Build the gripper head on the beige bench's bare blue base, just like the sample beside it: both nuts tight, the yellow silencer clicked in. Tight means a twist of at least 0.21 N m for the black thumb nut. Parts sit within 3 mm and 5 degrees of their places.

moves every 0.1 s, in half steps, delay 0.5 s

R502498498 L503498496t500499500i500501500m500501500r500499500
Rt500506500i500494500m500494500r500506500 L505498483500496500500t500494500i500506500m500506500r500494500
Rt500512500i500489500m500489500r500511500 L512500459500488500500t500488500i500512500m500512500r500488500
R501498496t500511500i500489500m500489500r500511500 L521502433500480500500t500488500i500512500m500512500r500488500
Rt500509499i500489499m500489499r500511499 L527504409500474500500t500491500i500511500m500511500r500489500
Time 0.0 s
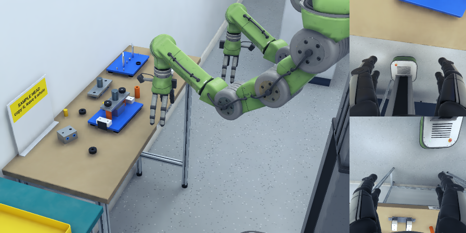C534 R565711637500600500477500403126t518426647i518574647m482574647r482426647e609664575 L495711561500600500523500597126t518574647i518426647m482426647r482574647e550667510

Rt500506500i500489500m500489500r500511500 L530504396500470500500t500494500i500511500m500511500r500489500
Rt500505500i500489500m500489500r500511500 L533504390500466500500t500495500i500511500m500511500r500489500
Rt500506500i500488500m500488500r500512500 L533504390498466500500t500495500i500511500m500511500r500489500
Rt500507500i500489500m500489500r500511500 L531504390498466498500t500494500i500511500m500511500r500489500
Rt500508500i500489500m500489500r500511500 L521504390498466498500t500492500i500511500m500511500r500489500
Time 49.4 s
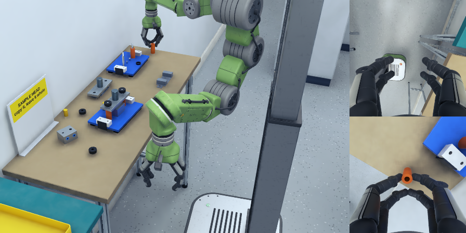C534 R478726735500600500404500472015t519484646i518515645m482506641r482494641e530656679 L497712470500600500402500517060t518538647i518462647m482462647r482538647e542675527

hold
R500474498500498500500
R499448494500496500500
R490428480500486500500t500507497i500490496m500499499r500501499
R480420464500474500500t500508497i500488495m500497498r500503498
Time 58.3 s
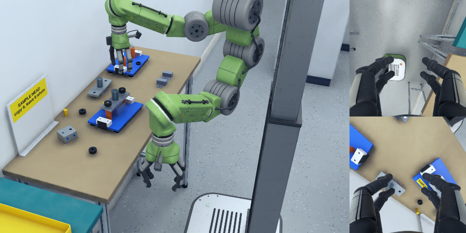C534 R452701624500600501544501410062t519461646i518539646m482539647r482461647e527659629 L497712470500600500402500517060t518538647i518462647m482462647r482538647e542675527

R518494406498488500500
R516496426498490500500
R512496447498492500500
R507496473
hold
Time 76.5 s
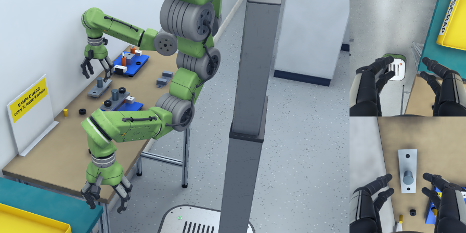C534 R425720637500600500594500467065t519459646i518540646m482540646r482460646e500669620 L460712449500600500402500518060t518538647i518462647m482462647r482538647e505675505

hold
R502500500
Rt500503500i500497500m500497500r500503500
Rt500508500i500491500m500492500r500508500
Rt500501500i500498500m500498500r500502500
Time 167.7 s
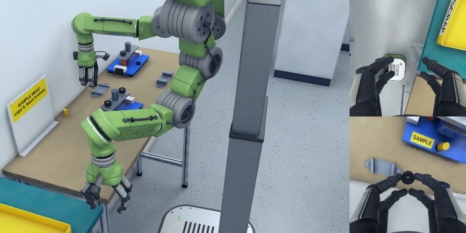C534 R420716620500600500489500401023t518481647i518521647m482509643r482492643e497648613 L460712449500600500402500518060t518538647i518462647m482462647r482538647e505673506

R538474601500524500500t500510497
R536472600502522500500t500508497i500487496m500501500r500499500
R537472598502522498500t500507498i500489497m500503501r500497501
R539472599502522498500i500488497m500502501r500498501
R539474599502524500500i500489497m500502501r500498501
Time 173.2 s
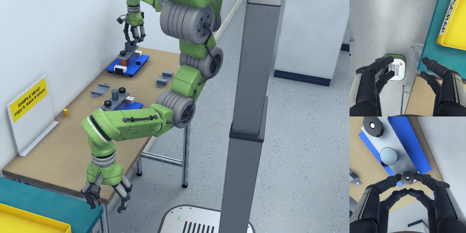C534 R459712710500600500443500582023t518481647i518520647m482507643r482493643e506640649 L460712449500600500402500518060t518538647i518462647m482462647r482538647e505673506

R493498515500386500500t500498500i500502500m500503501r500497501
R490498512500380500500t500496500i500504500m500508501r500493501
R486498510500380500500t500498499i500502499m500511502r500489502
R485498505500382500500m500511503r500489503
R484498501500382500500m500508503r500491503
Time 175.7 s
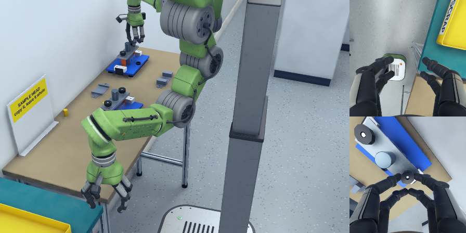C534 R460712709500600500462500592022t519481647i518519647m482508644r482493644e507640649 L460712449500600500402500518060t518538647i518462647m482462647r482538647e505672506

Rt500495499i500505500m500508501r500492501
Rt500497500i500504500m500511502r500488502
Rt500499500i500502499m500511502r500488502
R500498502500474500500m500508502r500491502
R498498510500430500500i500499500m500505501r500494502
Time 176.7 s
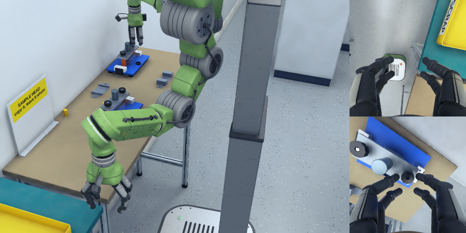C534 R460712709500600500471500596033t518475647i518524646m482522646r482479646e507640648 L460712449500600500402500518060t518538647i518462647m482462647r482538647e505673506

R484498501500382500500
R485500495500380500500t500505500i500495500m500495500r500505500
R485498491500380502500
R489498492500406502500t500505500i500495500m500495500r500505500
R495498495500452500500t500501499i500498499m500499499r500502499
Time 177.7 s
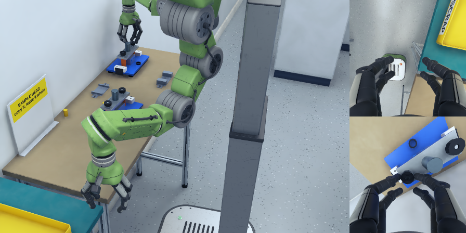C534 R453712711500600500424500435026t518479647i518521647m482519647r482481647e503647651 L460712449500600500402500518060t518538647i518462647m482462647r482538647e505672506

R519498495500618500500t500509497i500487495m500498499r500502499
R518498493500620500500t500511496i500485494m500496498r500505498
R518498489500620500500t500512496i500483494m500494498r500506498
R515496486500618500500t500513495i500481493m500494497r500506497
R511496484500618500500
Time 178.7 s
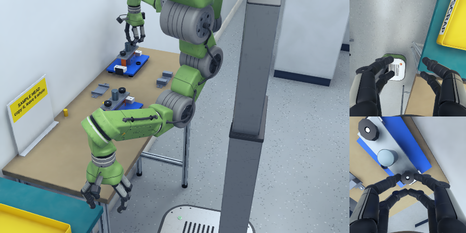C534 R460712709500600500452500588023t518480646i518519646m482507642r482494642e507640649 L460712449500600500402500518060t518538647i518462647m482462647r482538647e505673506

R491500515500382500500t500497500i500502500m500503501r500497501
R488500512500382500500t500499500i500503500
R484498507500380500500
R485498503500380500500i500501500m500507502r500492502
R484498499500380500500m500510503r500489503
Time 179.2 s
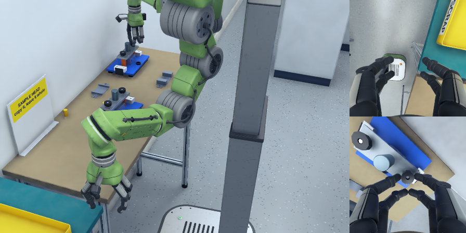C534 R460712709500600500454500589027t518478646i518521646m482509642r482492642e507641648 L460712449500600500402500518060t518538647i518462647m482462647r482538647e505672506

R485498495500382500500t500504500i500495500m500505503r500494503
R485498493500382500500
R489498492500406500500t500504500i500495500m500499501r500501501
R495498495500450502500t501500500i500499500m500501501r500499501
R504498501500510502500t500505498i500492497m500494498r500506498
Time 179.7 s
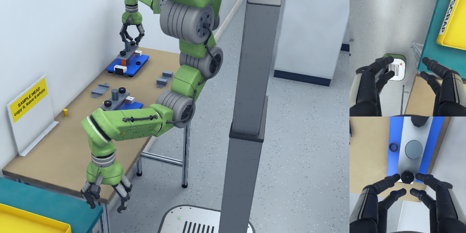C534 R456712712500600500400500502031t518477646i518524647m482514643r482487644e504644651 L460712449500600500402500518060t518538647i518462647m482462647r482538647e505672506

R511498504502570500500t500511496i500485494m500487495r500514495
R517498505500606500500t500514495i500480492m500482492r500518492
R520498504500618500500i500482493m500487494
R520498500500618500500t500514495i500480493m500491497r500508497
R519498495500620500500i500481493m500493498
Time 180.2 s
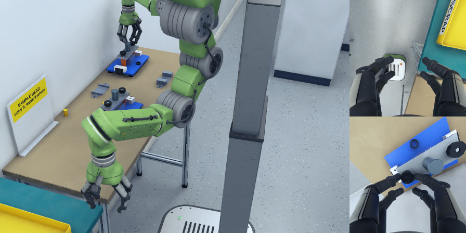C534 R453712711500600499425500434025t519479647i518521647m482518646r482482646e502647652 L460712449500600500402500518060t518538647i518462647m482462647r482538647e505672506

R518498491500620500500m500494498r500506498
R516498489500620500500t500512496i500483494m500495498
R515498486500618500500t500511497i500484495m500497499r500504499
R511498484500618500500t500510497i500486495m500498499r500503499
R509498485500594500500t500505499i500493498m500499500r500501500
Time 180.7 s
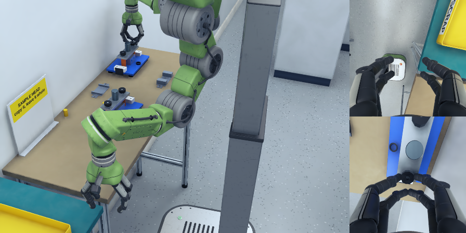C534 R457712712500600500403500522021t518481646i518519646m482506642r482494642e504644651 L460712449500600500402500518060t518538647i518462647m482462647r482538647e505672506

R506498491500550500500t500500499i500499500m500499500r500500499
Rt500499500i500501500m500501500r500499500e500548498
Rt500498499i500501499r500499499
Rt500498500i500501500m500502500r500498500
Rt500497500i500502500m500503500r500497500
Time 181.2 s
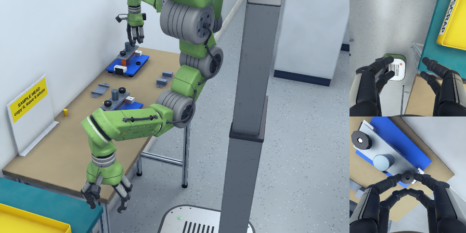C534 R460712709500600500471500596022t518481647i518519646m482507643r482494643e507640648 L460712449500600500402500518060t518538647i518462647m482462647r482538647e505672506

Rt500497500i500504500m500504500r500496500
Rt500499500i500503500m500504500r500496501
Ri500501500m500510502r500490502
R499498504500468500500t501500500m500510503r500490503
R496500511500422500500m500510503r500490503
R493500515500390500500
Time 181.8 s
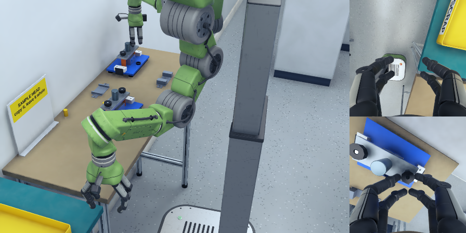C534 R461712708500600500483500599028t518478646i518522647m482509643r482491643e508640647 L460712449500600500402500518060t518538647i518462647m482462647r482538647e505672506

R491498515500382502500t500499500m500504501r500496501
R488498510500380502500
R486498508500380500500
R483498503500380500500
R484498499500382500500i500499500m500499500r500501500
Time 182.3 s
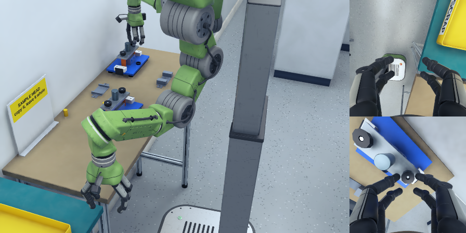C534 R460712710500600500450500587031t519477646i518524647m482521646r482479646e507641648 L460712449500600500402500518060t518538647i518462647m482462647r482538647e505672506

R483498495502382500500t500504500i500495500m500496500r500505500
R485498491502382500500
R491498492500414500500t500504500i500495500m500496500r500505500
Rt500501500i500498500m500499500r500501500
R504498501500524502500t500506498i500491497m500492497r500508497
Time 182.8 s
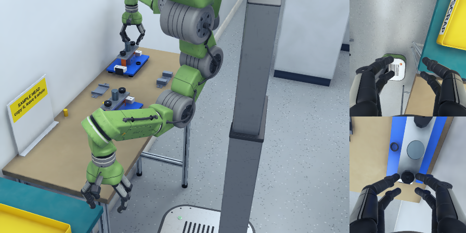C534 R456712712500600499400500498032t519476646i518524647m482524646r482476646e504644652 L460712449500600500402500518060t518538647i518462647m482462647r482538647e505672506

R511500506500578502500t500511496i500483493m500485494r500514494
R517498505500610500500t500514495i500480492m500483493r500517493
R520498504500618500500
R520498500500620500500t500514495i500480492m500493498r500508498
R519498495500620500500t500514495r500506498
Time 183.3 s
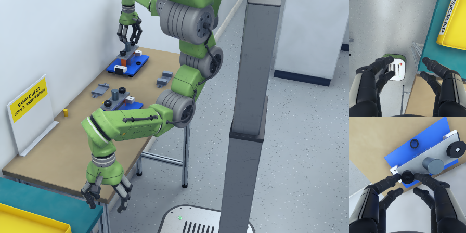C534 R453712711500600500424500435026t519479647i518520647m482519646r482482646e502647651 L460712449500600500402500518060t518538647i518462647m482462647r482538647e505672506

R518498491500618500500
R516498489500618500500
R515498485498618500500
R511498484498618500500t500512496i500483494m500495498r500505498
R507498487500586500500t500505498i500492497m500498499r500502499
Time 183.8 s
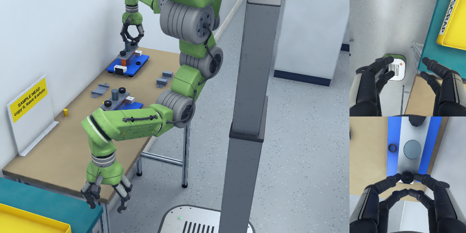C534 R457712712500600500404500527022t519480646i518519646m482507642r482494642e504644651 L460712449500600500402500518060t518538647i518462647m482462647r482538647e505672506

R503496493500540500500t500499500i500501500m500501500r500499500
R502498502500476500500t500499500
R498498510500422500500t500498500i500501500m500502500r500498500
R493500513500390500500t500498500i500501500m500502500r500498500
R490498512500382500500t500497500i500503500m500503500r500497500
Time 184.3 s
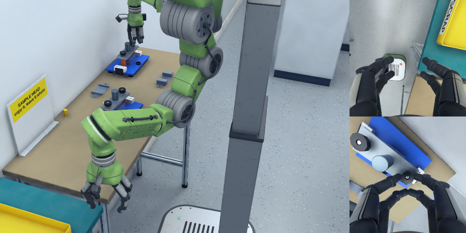C534 R460713709500600500474500597022t519480646i518519646m482507642r482494642e507640648 L460712449500600500402500518060t518538647i518462647m482462647r482538647e505673506

R488498510500382500500t500499500m500503500
R486498508500382500500r500498500
R485498503500380502500m500508502r500491502
R484498499500380502500i500499500m500508504r500493504
R483498495502380502500t500504500i500495500m500505504
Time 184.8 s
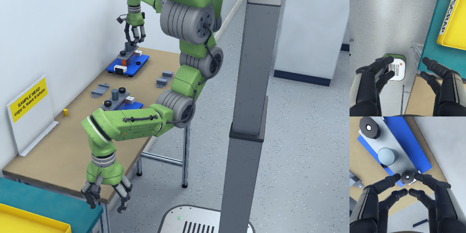C534 R459713710500600500433500574028t519478646i518522647m482509642r482492642e506642649 L460712449500600500402500518060t518538647i518462647m482462647r482538647e505672506

R485500491502384500500
R491500492502416500500t500504500i500495500m500499501r500500501
R497498495500462500500t500501500i500498500m500499500r500501500
R504498501500524500500t500506498i500490497m500491497r500509497
R513498505500578500500t500511495i500483493m500484493r500516493
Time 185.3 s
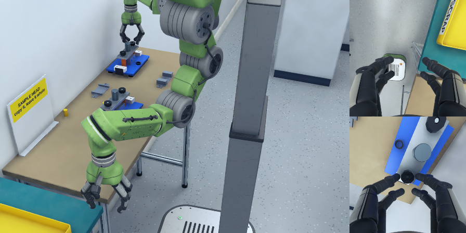C534 R455712712500600499403500477030t519477646i518523647m482517645r482484645e504645652 L460712449500600500402500518060t518538647i518462647m482462647r482538647e505672506

R519498506500610500500t500514494i500481492m500482492r500518492
R520498504500618500500t500514495i500481493m500487495r500513495
R521498498500618500500i500481493m500492497r500508497
R519496495500620500500
R518498491500620500500t500511497i500483494m500494498r500506498
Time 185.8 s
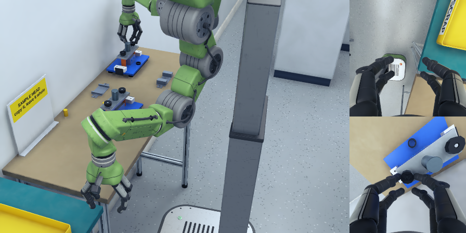C534 R454712711500600500416500446023t519480646i518519647m482514645r482487645e502647652 L460712449500600500402500518060t518538647i518462647m482462647r482538647e505672506

R516498489500618500500t500510497i500485495m500496499r500504499
R513498484500618500500t500509497i500487495m500497499r500502499
R511498484500618500500t500507497i500489496m500498499r500502499
R508498487500586500500t500503499i500495499m500499500r500501500
R505498493498540500500t500499500i500499500m500500499r500501500
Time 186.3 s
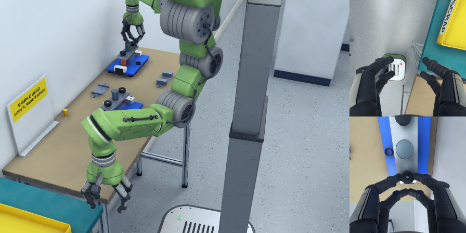C534 R458713711500600500412500547021t518481646i518519646m482506643r482494642e505643651 L460712449500600500402500518060t518538647i518462647m482462647r482538647e505672506

R503498496498510500500t500499500i500501500m500501500r500499500
Rt500498500i500501500m500502500r500499500
Rt500498500i500502500m500502500r500498500
Rt500496500i500504499m500504500r500496500e503548494
Ri500504500m500511502r500488502
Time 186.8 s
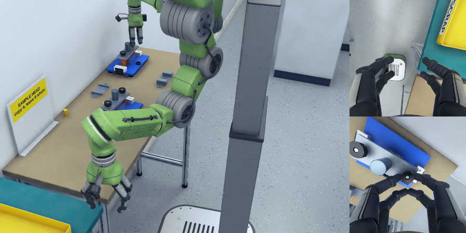C534 R460712708500600500482500598023t518480646i518519647m482507643r482493643e507640648 L460712449500600500402500518060t518538647i518462647m482462647r482538647e505673506

Rt500499500i500502500m500512503r500487503
R502498500500498500500m500511502r500489502
R499498504502466500500m500507502r500493502
R496500511502420502500m500504501r500496501
R493500513500390500500
R491498515500382500500
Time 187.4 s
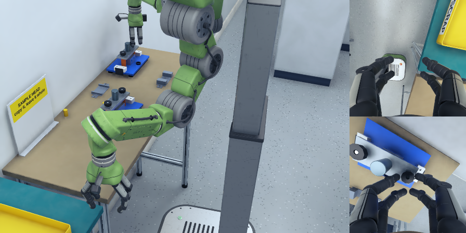C534 R461712708500600499484501599032t518476647i518524646m482512644r482489644e507640648 L460712449500600500402500518060t518538647i518462647m482462647r482538647e505672506

R488498510500382500500r500499500
R486498508500382500500
R485498503502382500500
R484498499500380502500t500501500i500498500m500499500r500501500
R483498495500380502500t500505500i500494500m500495500r500505500
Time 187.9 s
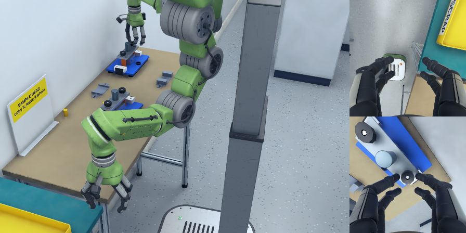C534 R460713710500600500441500581032t518476647i518524647m482523647r482477647e506642649 L460712449500600500402500518060t518538647i518462647m482462647r482538647e505673506

R485498491500382500500
R491500492502416500500t500505500i500494500m500495500r500505500
R497498495502462500500t500503499i500494498m500496499r500504499
R504498501500524500500t500508497i500487495m500490496r500511496
R513498505500578500500t500511495i500484493m500487494r500513494
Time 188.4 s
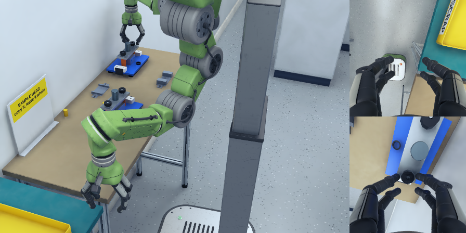C534 R456713712500600500401500488032t518476647i518524647m482523647r482476647e504645652 L460712449500600500402500518060t518538647i518462647m482462647r482538647e505672506

R519498506500610500500t500507497i500492497m500495498r500505498
R520498504500618500500i500491497
R521498498500620500500t500507498i500489496m500501501r500499501
R519496495500620500500t500509497i500486495m500497499r500503499
R518496491500618500500t500511496i500484494m500495498r500505498
